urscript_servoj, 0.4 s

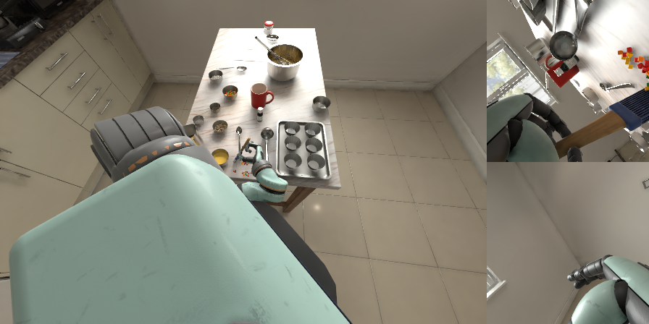R joints 121 51 -76 111 -152 79 -34, 495 53 1396, 50 83 -25, 84 -53 -8, 81, tips 13 -10 103, 18 89 104, 3 90 105. L joints -15 9 -33 122 -37 -131 43, 234 324 913, -35 92 -19, -93 -35 3, 6, tips 15 -26 90, 15 -50 91, 5 -37 55. Torso joints 306. Head 52 60. Camera 65 52 1416, 25 39 -89, 78 -62 -5
servoj([2.1202, 0.8955, -1.3222, 1.9397, -2.6453, 1.3760, -0.6007]) # right
rq_move(0) # right
set_thumb([0.013, -0.010, 0.103]) # right
set_index([0.018, 0.089, 0.104]) # right
set_middle([0.003, 0.090, 0.105]) # right
servoj([-0.2569, 0.1551, -0.5676, 2.1292, -0.6415, -2.2849, 0.7487]) # left
rq_move(237) # left
set_thumb([0.015, -0.026, 0.090]) # left
set_index([0.015, -0.050, 0.091]) # left
set_middle([0.005, -0.037, 0.055]) # left
set_torso([0.306])
set_head([0.9001, 1.0516])

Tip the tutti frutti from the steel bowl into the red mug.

servoj([2.1218, 0.8959, -1.3216, 1.9413, -2.6450, 1.3774, -0.6006]) # right
servoj([-0.1591, -0.0062, -0.4508, 2.0020, -0.6546, -2.3909, 0.7980]) # left
rq_move(255) # left
set_thumb([0.015, -0.030, 0.089]) # left
set_index([0.016, -0.047, 0.090]) # left
set_middle([0.005, -0.037, 0.054]) # left
set_head([0.8992, 1.0503])
